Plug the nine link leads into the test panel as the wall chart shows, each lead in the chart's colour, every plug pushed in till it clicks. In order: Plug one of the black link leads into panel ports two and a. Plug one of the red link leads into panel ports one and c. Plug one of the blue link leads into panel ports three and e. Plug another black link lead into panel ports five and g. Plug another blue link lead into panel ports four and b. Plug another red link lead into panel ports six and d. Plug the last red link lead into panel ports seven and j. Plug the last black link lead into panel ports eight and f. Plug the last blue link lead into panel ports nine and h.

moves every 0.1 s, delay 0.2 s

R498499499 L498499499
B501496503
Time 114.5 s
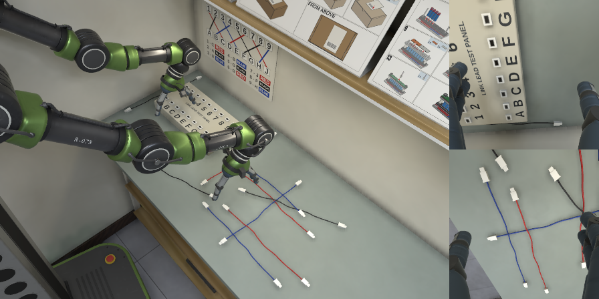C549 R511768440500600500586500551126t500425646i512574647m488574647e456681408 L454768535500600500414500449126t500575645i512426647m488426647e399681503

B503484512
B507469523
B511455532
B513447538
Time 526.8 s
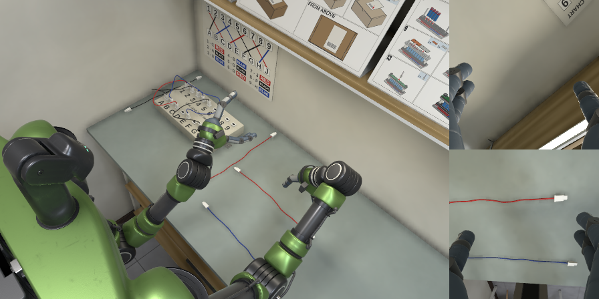C549 R563767428490599509565514425123t500429646i512569647m488569647e527754354 L515716468574503567465417542122t500570645i512431647m488431647e420782395

R499512499 L506539511519516523500
R500511499 L505538511517518521500
R500511500501500499500 L505538510515519521500
R500511499 L505539509513520520500
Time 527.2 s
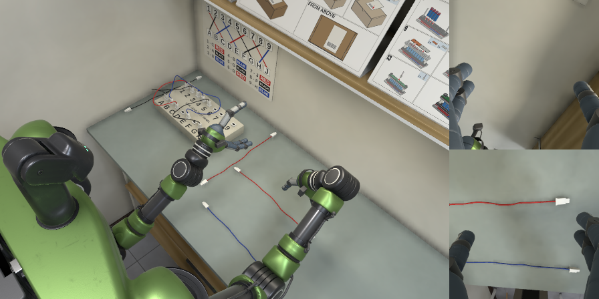C549 R563771428491599511565515425123t500429646i512569647m488569647e525756353 L518729471582508557493403523122t500570645i512431647m488431647e411783392

R499512499501500498500 L506540509512521521500
R499511499 L506540508512522521500
R499511500 L506540506513523523500
R499511500501500499500 L506540505513523524500
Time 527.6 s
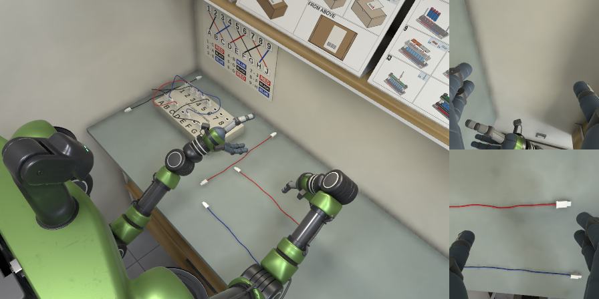C549 R563775428492599512565514425123t500429646i512569647m488569647e524758352 L520742474589521540520402506122t500570645i512431647m488431647e411783393

R499512499 L506540503513523526500
R499512499 L507540502513523528500
R500511499 L507539500512523529500
R500511499 L507538499511522530500
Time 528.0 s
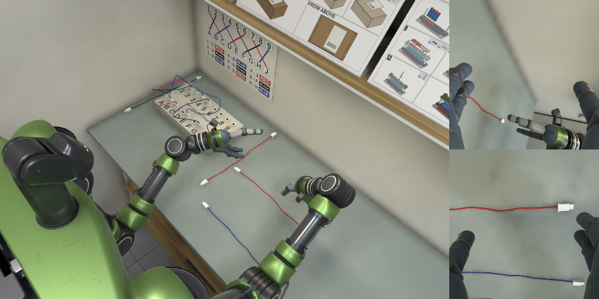C549 R563779428493599513565514425123t500429646i512569647m488569647e523759351 L522756476589540522544412485122t500570645i512431647m488431647e416781401

R500510499 L507537499510521530500
R500510499 L506536498508520531500
R499510499 L506535498507520532500
R499511499499500500500 L505534498504519533500
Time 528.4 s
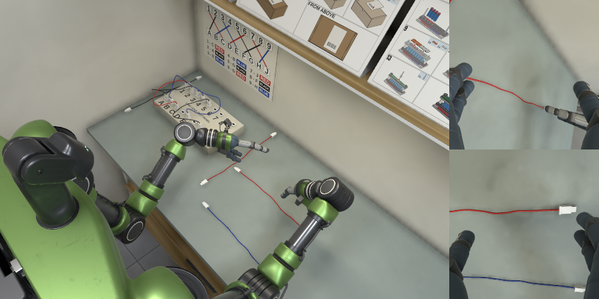C549 R563783428493599513565514425123t500429646i512569647m488569647e522760350 L525769476575566508563433461122t500570645i512431647m488431647e423778412

R499512498 L505534498503518534500
R499512498499500501500 L504532497500517534500
R499512498499500501500 L503529496499516534500
R499510499499500502500 L502524496497513530500
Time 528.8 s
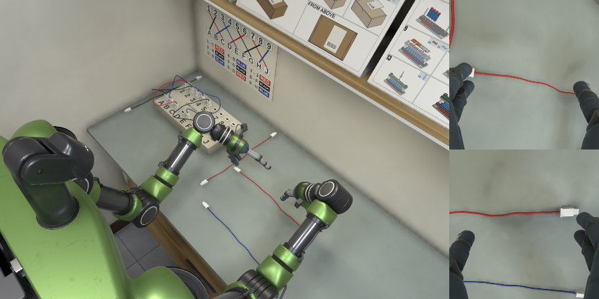C549 R563787428493599512565514425123t500429646i512569647m488569647e521761349 L526782475546589499573461444122t500570645i512431647m488431647e434772423

R499508499 L501518496497510524500
R499504499499500501500 L500510497498506515500
L499504498499503508500
R499500499
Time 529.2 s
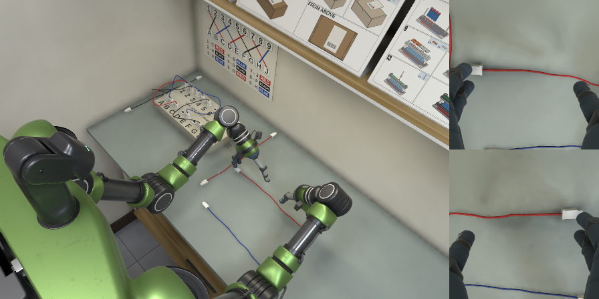C549 R563791428491599511565514425123t500429646i512569647m488569647e521761349 L526790474515598491573483434122t500570645i512431647m488431647e446763430

hold
hold
hold
hold
hold
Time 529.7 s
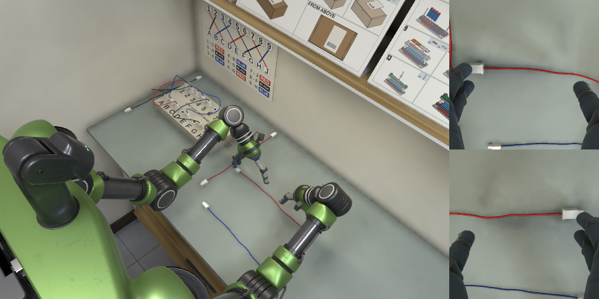C549 R563791428491599510565514425123t500429646i512569647m488569647e521761349 L526791474510599490573486433122t500570645i512431647m488431647e449761431

R499499500
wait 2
R497503506501499500500 L504504496
R495507511 L507507493
R495508511 L507509493
R497507506500499500500 L504507496
R499505502 L501506498
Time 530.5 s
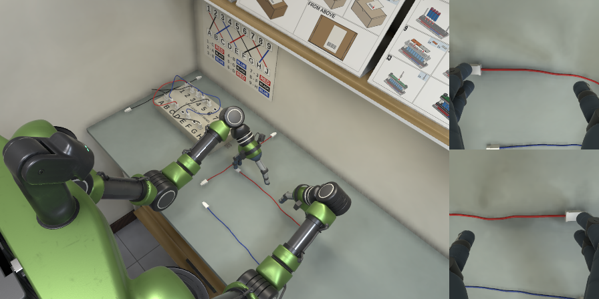C549 R562792429491599510565514426123t500429646i512569647m488569647e521761350 L527792473510599490573486433122t500570645i512431647m488431647e449761431

R499505500 L500505499
R499505499 L499505499
R499506499 L499505499
R499506499 L499506499
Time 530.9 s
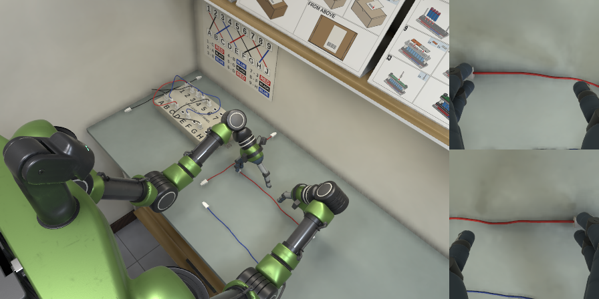C549 R562794431490599510566514426123t500429646i512569647m488569647e521760350 L528795472510599490573486433122t500570645i512431647m488431647e449761430

R499507498 L499507499
R499508498 L498509499
R499511498 L498510499
R499512498 L498513498
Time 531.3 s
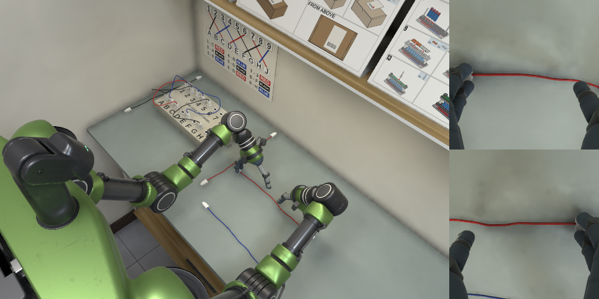C549 R562796431491599510566514426123t500429646i512569647m488569647e521761350 L528796472510599491573486433122t500570645i512431647m488431647e449761430

R498515498m500499500 L498516498
R498517498 L498518498
R498519497i500498501 L498519497m500503501
R498520497i500497501m500497501 L498520497i500503502
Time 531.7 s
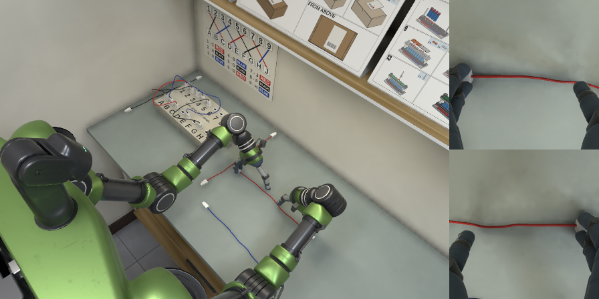C549 R561798431492599510566512426124t500429646i512571646m488571646e520761350 L528798472510599492573488433124t500570645i512429646m488429646e449762430

R498521497 L497522497m500504501
Ri500496502 L497521498i500504502m500505502
R499518497m500496502 L497519498i500505502
R499512498i500495502 L498512499i500506502m500506503
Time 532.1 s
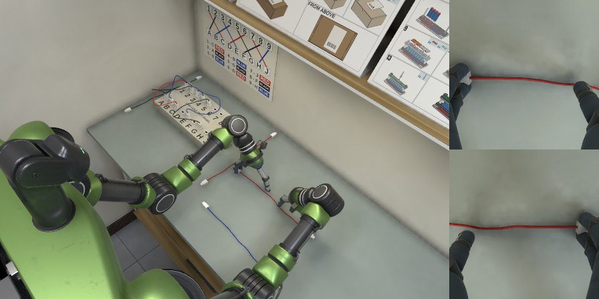C549 R561799431495600508567510426124t500429646i512571646m488571645e520761351 L528799472508600495573491432125t500570645i512428645m488428645e449761429

R500505498m500496503 L498506499i500506503
R500499499i500495502m500496503 L499499500i500507503m500507503
R500493499m500495503 L500494500m500507503
R500489500i500495502 L500490500m500507503
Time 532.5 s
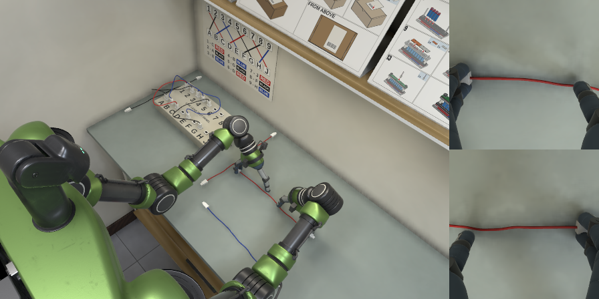C549 R561799431495600507567508426124t500429646i512571646m488570646e520761351 L528799472506600496573492432124t500570645i512429646m488429645e450762429

R499488500i500495502 L500488499i500507502
R499489500 L500489498
Rm500499500
R499496499501500500500m500500499 Li500499500m500499500
